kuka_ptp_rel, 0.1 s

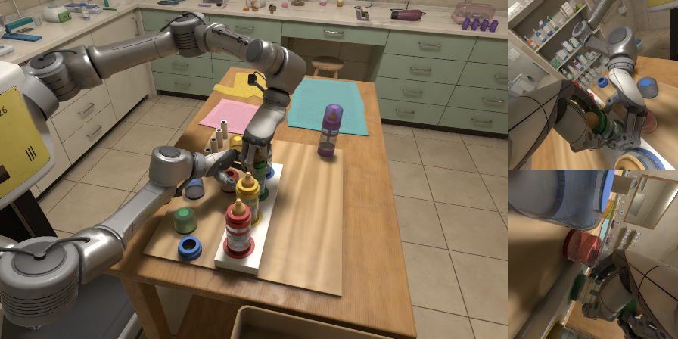R joints 79 15 -87 94 1 -52 17, 665 238 931, 92 2 -39, -3 100 0, 48, tips 13 18 134, 25 82 136, 6 82 135, -11 82 132. L joints 89 63 -73 82 133 -77 -64, 670 238 1005, 1 0 -100, 15 99 0, 47, tips 13 -17 134, 26 -80 136, 7 -81 135, -11 -46 60. Torso joints 625. Base. Camera 858 -358 1499, -24 73 -64, 94 33 2

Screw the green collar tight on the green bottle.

R: GRIP(32.9)
L: PTP_REL {A1 -0.07, A2 -2.30, A3 1.02, A4 -3.41, A5 0.27, A6 -5.21, A7 -5.68}
L: GRIP(32.3)
